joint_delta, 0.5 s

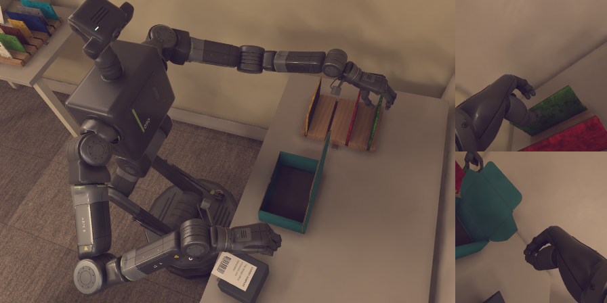R joints 34 55 -25 111 53 -46 7, 546 -258 204, 48 13 -87, 75 44 49, 0, tips 15 41 124, 23 50 125, 6 50 125, -10 41 60, -22 40 55. L joints 58 27 -27 56 33 -46 6, 737 339 147, 38 0 -93, -93 0 -38, 34, tips 15 -23 124, 24 -71 125, 6 -71 125, -10 -40 66, -21 -39 59. Torso joints 371. Base. Camera 669 -573 1174, -30 47 -83, 93 36 -12

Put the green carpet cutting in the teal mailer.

Rt501504499i500498499m500498499r501500500l500500500 L480487499466498547489486t500492500i500508500m500508500r500500499l500500499 B500500500
